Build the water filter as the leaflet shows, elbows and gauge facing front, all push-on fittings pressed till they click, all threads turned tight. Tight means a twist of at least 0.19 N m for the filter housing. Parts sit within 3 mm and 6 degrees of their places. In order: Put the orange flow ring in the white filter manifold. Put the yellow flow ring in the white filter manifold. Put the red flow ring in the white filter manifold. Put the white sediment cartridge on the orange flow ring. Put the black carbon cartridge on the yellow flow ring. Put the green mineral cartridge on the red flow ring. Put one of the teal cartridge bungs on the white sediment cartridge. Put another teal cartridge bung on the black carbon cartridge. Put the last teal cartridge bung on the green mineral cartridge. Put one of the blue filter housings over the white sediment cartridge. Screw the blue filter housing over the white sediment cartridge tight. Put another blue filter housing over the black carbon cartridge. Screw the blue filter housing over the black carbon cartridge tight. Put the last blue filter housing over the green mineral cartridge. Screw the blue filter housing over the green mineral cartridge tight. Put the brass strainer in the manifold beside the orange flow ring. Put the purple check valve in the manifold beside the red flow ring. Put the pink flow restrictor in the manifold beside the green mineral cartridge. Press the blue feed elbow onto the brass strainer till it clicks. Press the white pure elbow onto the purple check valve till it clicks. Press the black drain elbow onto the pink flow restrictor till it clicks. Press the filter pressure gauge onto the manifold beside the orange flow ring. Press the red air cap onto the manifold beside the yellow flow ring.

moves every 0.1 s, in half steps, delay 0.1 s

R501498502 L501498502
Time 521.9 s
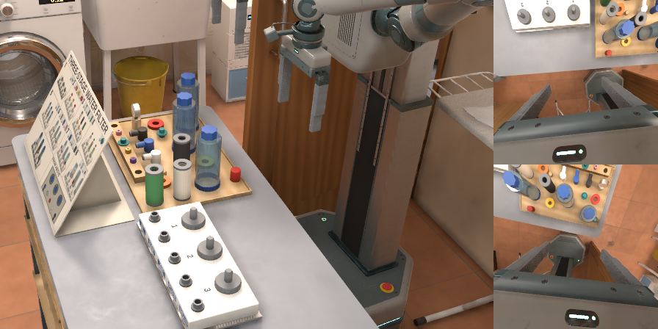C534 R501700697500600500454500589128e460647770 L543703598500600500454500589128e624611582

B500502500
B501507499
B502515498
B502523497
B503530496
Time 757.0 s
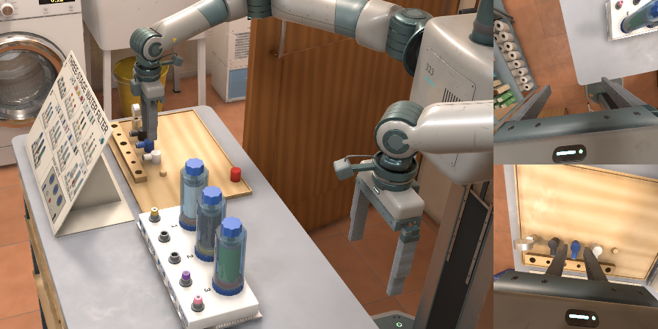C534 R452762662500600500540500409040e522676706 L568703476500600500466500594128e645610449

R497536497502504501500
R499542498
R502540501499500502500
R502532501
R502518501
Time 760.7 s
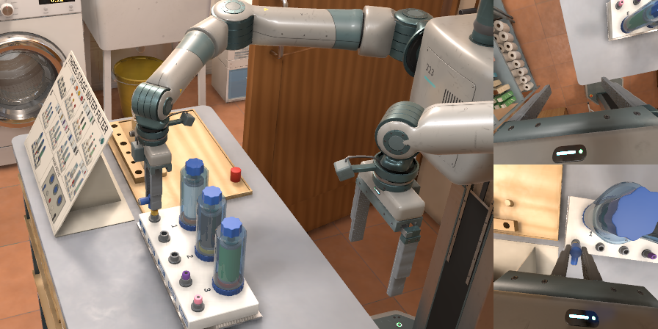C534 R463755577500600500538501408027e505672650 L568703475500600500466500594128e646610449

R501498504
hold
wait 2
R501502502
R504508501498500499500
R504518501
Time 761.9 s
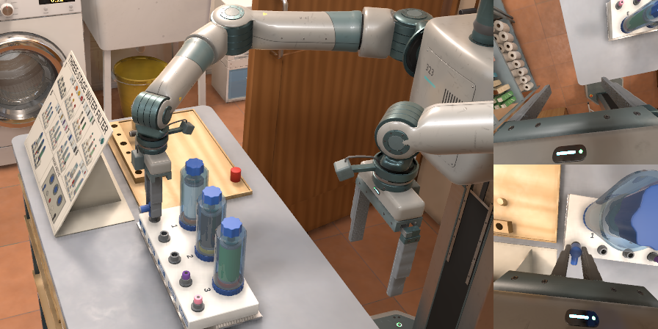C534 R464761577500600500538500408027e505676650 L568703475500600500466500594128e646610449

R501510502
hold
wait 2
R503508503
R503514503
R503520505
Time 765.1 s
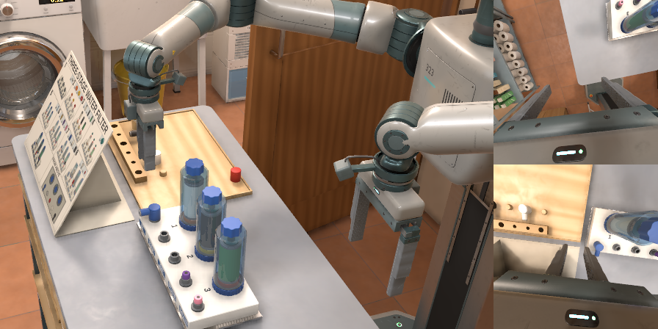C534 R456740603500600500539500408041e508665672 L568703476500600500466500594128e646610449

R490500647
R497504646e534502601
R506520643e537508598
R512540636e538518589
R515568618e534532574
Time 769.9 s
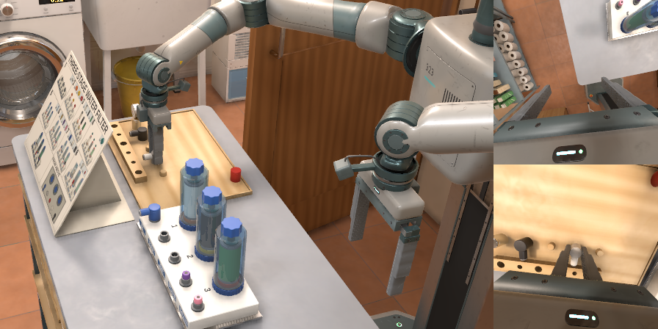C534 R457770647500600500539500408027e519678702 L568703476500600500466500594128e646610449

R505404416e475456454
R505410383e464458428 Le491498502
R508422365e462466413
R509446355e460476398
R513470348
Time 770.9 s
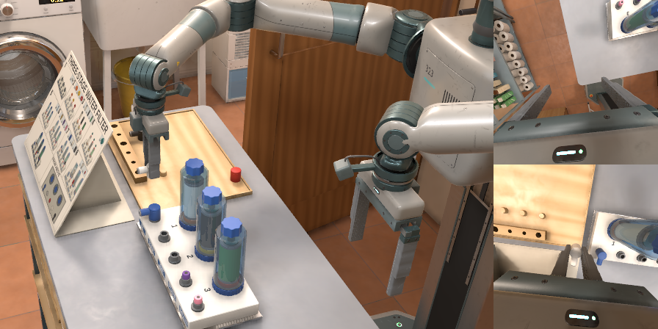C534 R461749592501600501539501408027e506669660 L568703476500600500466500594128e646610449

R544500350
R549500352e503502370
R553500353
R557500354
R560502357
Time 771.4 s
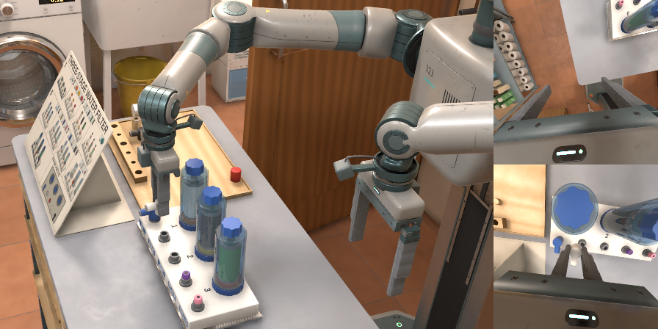C534 R471749558501600501539501408027e506670632 L568703475500600500466500594128e646610449

R564502358
R565506364498502501500
R555520391
R540534424
R521530462
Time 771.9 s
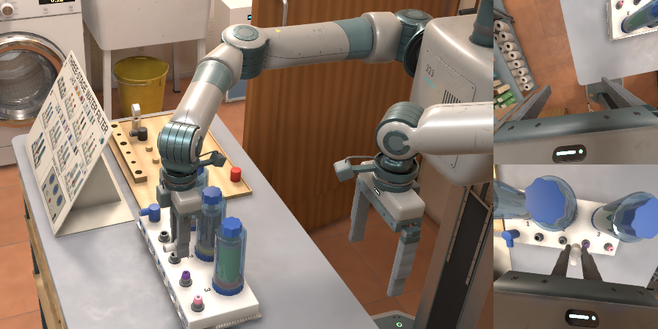C534 R483751530501600501539500408027e512672610 L568703475500600500466500594128e646610449

R510516486
hold
R503498503
hold
hold
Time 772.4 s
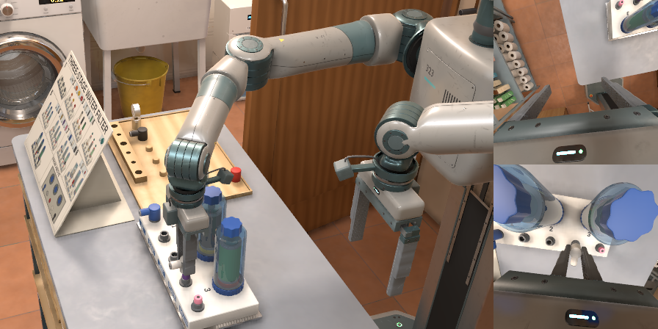C534 R486755525500600500538500408027e514675605 L568703476500600500466500594128e646610449

hold
hold
R501498504
hold
hold
hold
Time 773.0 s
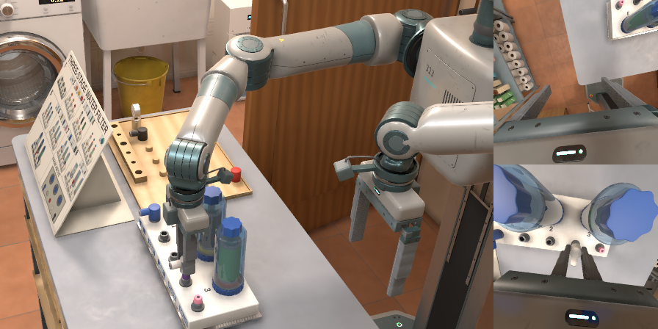C534 R486755525500600500539500408027e514675605 L568703475500600500466500594128e646610449

R501502504500498500500
R499508504
R499518504
R501524502
R501526502
R501524502
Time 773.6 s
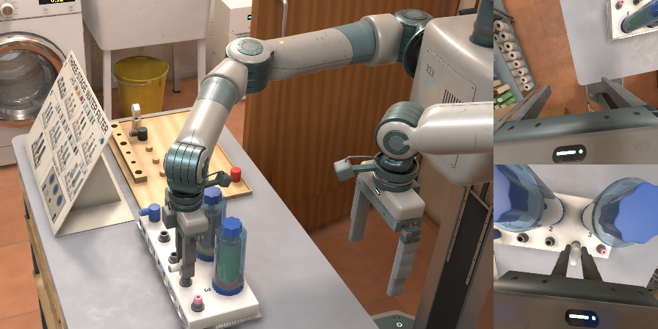C534 R486759525500600500539500408027e514677605 L568703475500600500466500594128e646610449

R501522502
R503518503
hold
R501504504
hold
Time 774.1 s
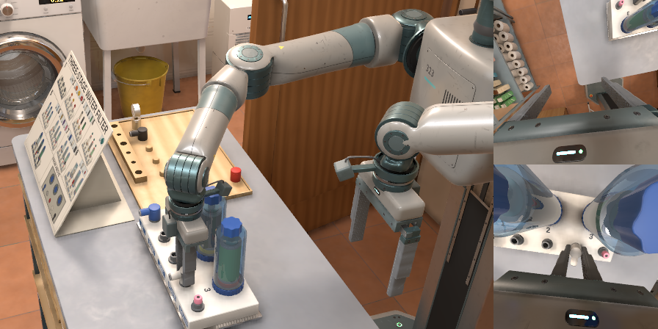C534 R486763525500600500539500408027e515679604 L568703475500600500466500594128e646610449

R501500504
hold
R501502504
R501506504
R503514505
R502520507
R502526507
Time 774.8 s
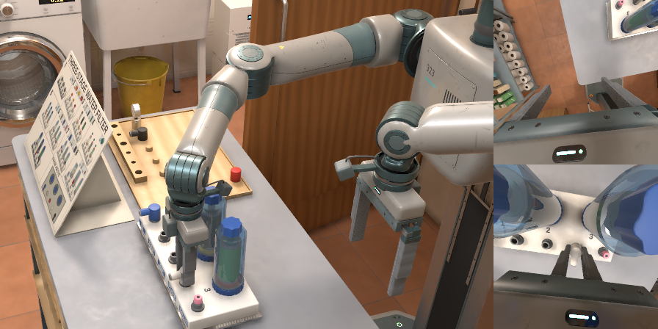C534 R486763525500600500539500408027e515680604 L569703476500600500466500594128e646610449

R502532509
R504538509
hold
hold
hold
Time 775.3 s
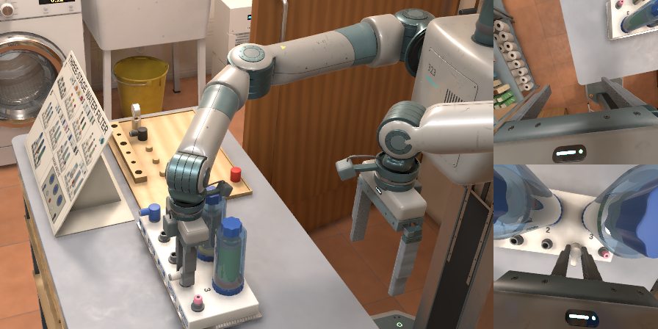C534 R486763525499600499539500408027e515680604 L569703476500600500466500594128e645610449

R502518507
R503500505
R501496502
R501496504502498501511
hold
R503496503
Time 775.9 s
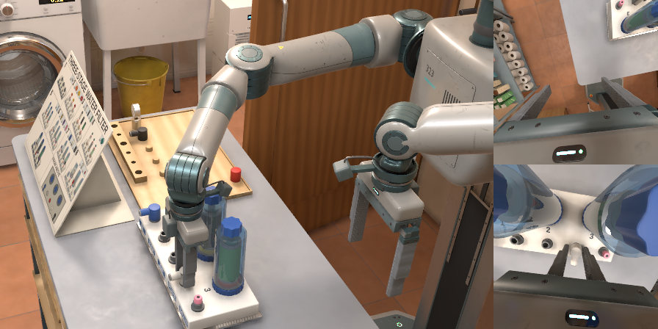C534 R485763525499600500540500408038e514679604 L568703475500600500466500594128e646610449

R505496504501500498500
hold
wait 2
R501498502
hold
R501482502
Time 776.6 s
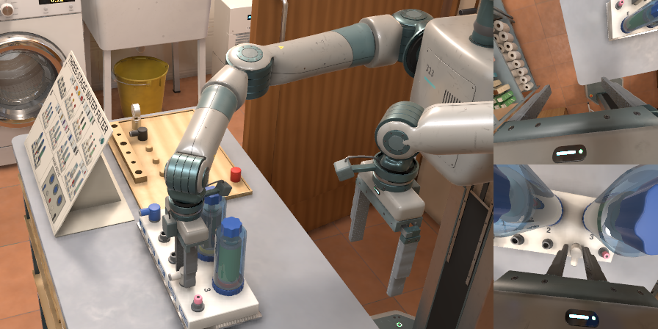C534 R486763525500600501540500408038e515679604 L568703475500600500466500594128e646610449

R501454502
R498414506
R498382514
R493370540
R484380574
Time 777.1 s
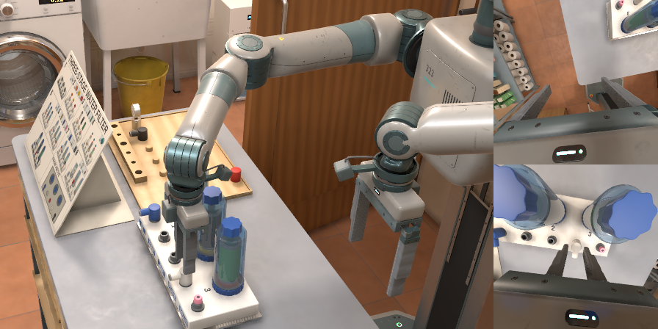C534 R485748526500600500540500408038e513669608 L568703475500600500466500594128e646610449

R473396605500498500503
R469406620
R467408626
R470410624
R469420628501498498500
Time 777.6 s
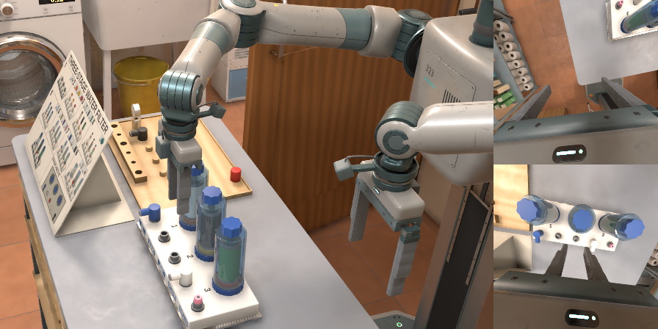C534 R479727546499600500541500409041e508658627 L568703476500600500466500594128e646610449

R467438634e496468611
R462460643501498498500e500478614
R461482649500498500500
R460504651
R461520649502498501500
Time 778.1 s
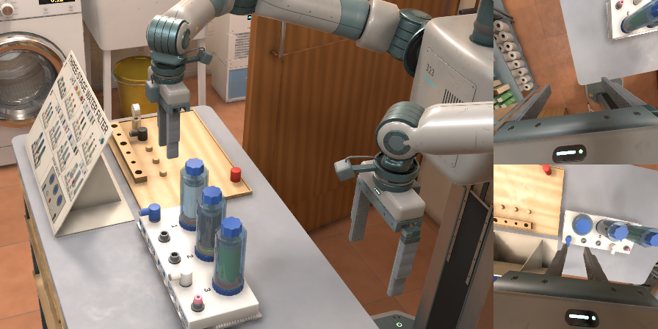C534 R471715579500600500542500409041e508651660 L568703475500600500466500594128e646610449

R463532648502496499500
R464538646
R464540646
R462538645500498500500
R462538645
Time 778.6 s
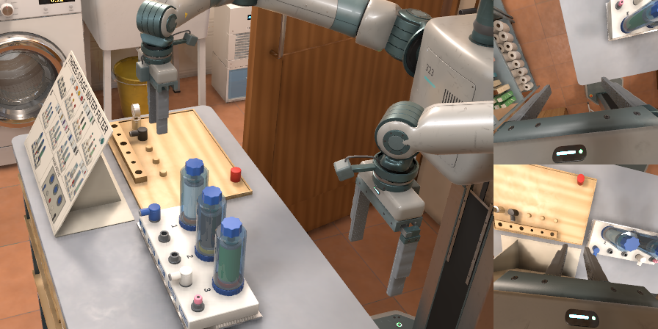C534 R463721608500600500544500410041e511656679 L568703476500600500466500594128e646610449

R462538645500498500500e528526578
R462540645e528522570
R462538645502498501500e530522564
R464538644e530522558
R464538644501498502500
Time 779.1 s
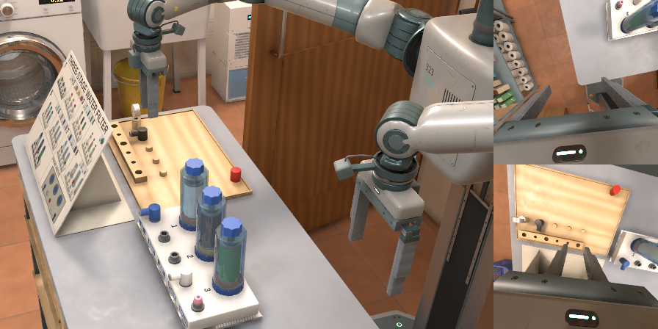C534 R453731644501600500546500411041e519663700 L568703476500600500466500594128e646610449

R462542643499498502500
R463546641500496500500
R469566618
R481600578
R492618537
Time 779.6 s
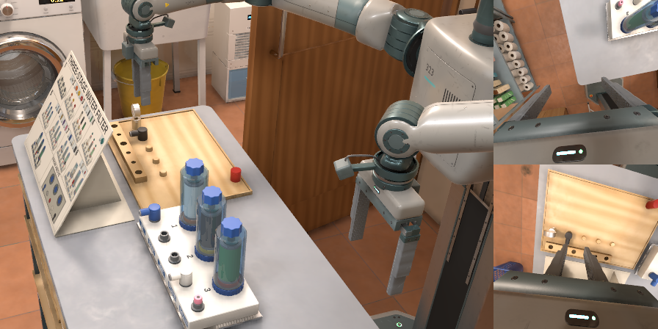C534 R446741671501600499547499412041e523668707 L568703476500600500466500594128e646610449

R499612512501500502500
R501578502
R502540499
R502512499
hold
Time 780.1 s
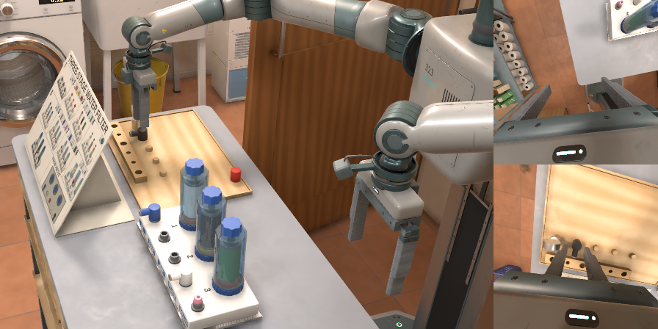C534 R444762676500600500547500412041e522678707 L568703476500600500466500594128e646610449

hold
hold
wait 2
R503496497
hold
hold
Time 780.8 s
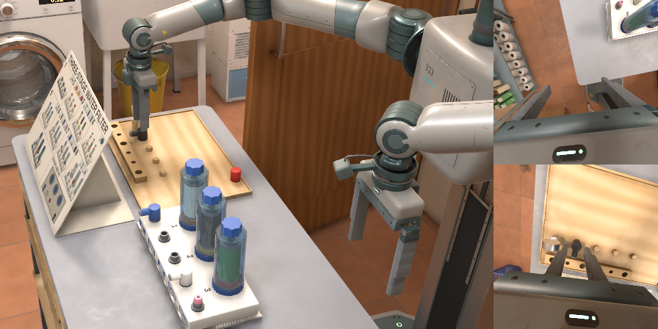C534 R444762676500600500547500412041e522678707 L568703476500600500466500594128e646610449

R502498499
hold
hold
R504522499
R506546500e493516488
R506556500
